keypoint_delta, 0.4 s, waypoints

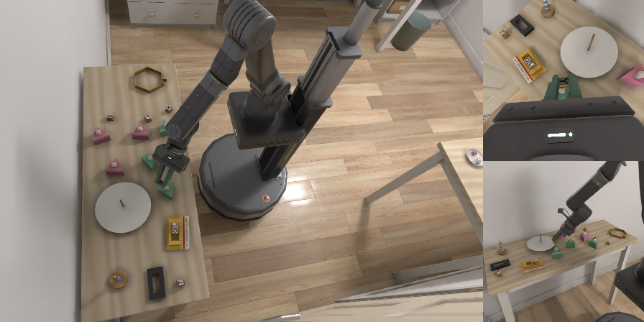R -90 1025 417, -30 75 -59, -88 3 48, 18. Base. Camera 1145, 16 88 45, 98 -18 0

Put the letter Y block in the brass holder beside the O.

R508516406552485482579483448 B500500500
